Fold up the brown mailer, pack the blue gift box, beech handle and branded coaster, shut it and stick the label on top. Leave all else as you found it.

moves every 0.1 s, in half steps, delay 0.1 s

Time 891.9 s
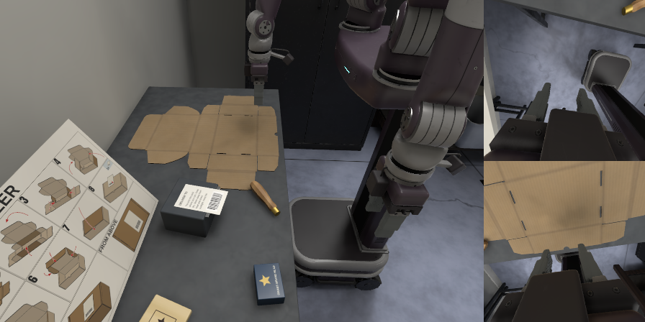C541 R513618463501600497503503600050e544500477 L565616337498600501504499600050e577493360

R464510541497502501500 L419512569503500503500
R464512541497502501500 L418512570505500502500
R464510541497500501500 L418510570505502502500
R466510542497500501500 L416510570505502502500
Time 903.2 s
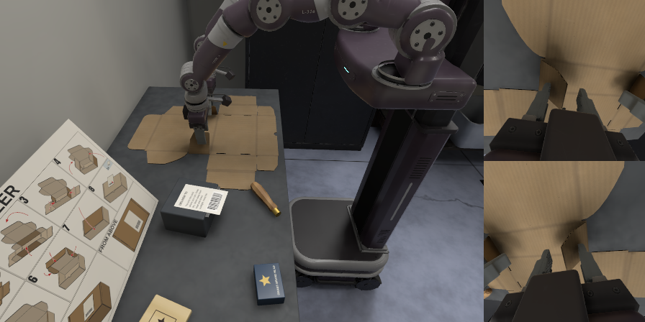C541 R469640484499598482504518598050e521537497 L468641442500598518504482598050e518537422

R582484537 L581486457
R601490535503500499500 L597490460498500499500
R603496534 L600496459496500498500
R601502535503500499500 L599502457496500498500
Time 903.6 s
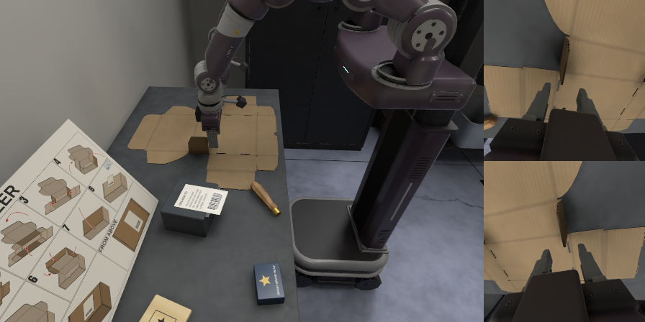C541 R483637493499599484504516599050e525524502 L481638432500599516504484599050e522524417

R597506537504498500500 L597506456496500498500
R599508538505498498500 L597508456
R601510535503500497500 L596510458496500498500e517486477
R599522525 L595522469
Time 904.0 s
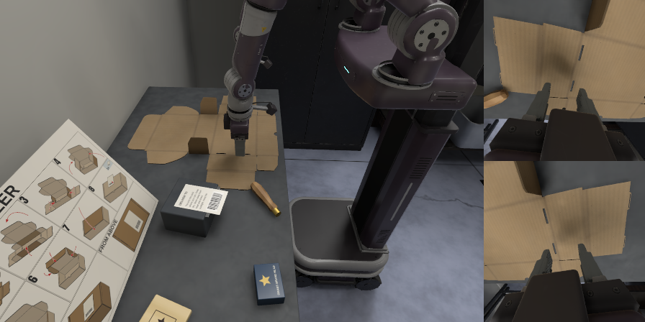C541 R505638501499599486504514599050e531517507 L502639422500599514504486599050e527517413

R591534517503500499500 L587534478
R558540508 L556540488
R522538501501500498500 L521538496
R503532497 L504532502
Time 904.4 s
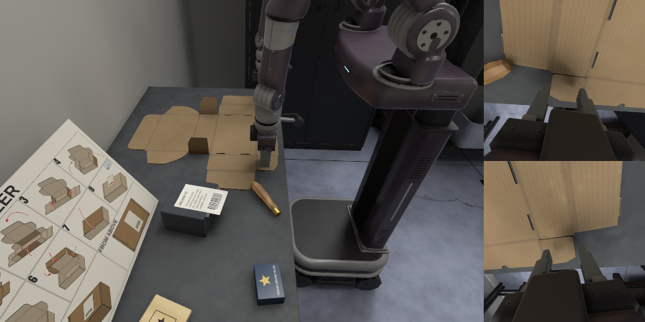C541 R522645504499599487504513599050e539521510 L518646417500599513504487599050e533521409

R501522494 L501522507
R503508488 L503510512
R504498486 L504500515
R502492490 L502492510
